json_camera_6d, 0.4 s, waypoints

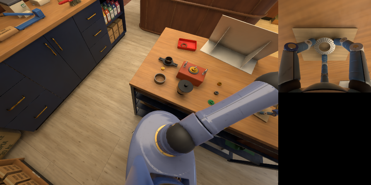R 737 92 632, -1 47 88, -28 -85 45, 54, tips 0 -35 146, 30 18 146, -30 17 146. Base. Head 8 62. Camera 627, 0 -47 -88
{"arm": {"position": [0.737, 0.092, 0.632], "rotation": [-0.960, 0.244, -0.135, -0.279, -0.850, 0.447], "gripper": 0.054, "thumb": [0.000, -0.035, 0.146], "index": [0.030, 0.018, 0.146], "middle": [-0.030, 0.017, 0.146]}, "base": [0.000, 0.000, 0.000], "head": [0.138, 1.081]}

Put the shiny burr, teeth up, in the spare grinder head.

{"arm": {"position": [0.697, 0.129, 0.613], "rotation": [-0.943, 0.325, 0.071, -0.284, -0.898, 0.337], "gripper": 0.039, "thumb": [0.000, -0.029, 0.145], "index": [0.022, 0.013, 0.144], "middle": [-0.023, 0.014, 0.145]}, "base": [0.000, 0.000, 0.000], "head": [0.135, 1.080]}
